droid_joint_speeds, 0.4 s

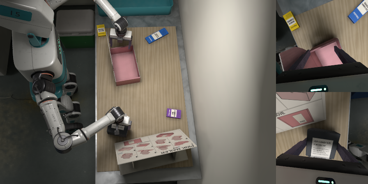R joints 115 79 -124 106 -89 80 137, 395 -442 66, -1 -1 -100, -93 38 1, 120. L joints 113 12 -122 79 -61 74 129, 502 71 124, -4 6 -100, 95 -30 -5, 108. Torso joints 396. Base. Camera 381 -796 1616, 11 33 -94, 98 -20 4

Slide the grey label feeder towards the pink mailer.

[-0.13, -0.25, 0.05, 0.13, 0.02, -0.12, -0.05, 0.14, 0.00, -0.01, 0.00, -0.01, 0.00, 0.00, 0.00, 0.16, 0.001, 0.000, 0.000, 0.002]
